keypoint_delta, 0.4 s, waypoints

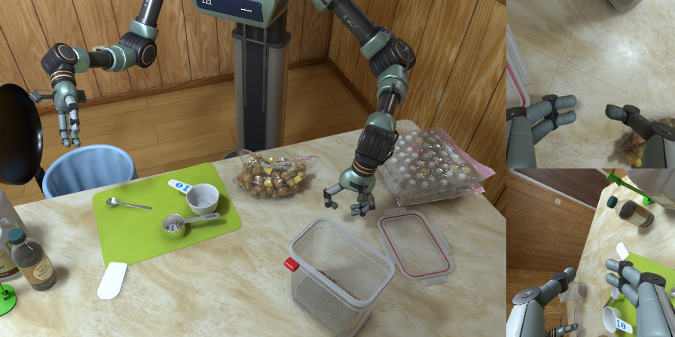R -441 687 805, 31 36 -88, -45 87 20, 42, tips 0 -30 145, 12 29 147, -12 29 146. L 244 905 746, -19 98 -7, -98 -18 11, 36, tips 0 28 129, 12 -26 131, -12 -26 131. Camera 974, 0 71 71, 100 0 0

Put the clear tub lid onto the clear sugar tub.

R500500500502496499498504501t500500500i500500500m500500500 L584514476558517503550493535t500500500i500500500m500500500
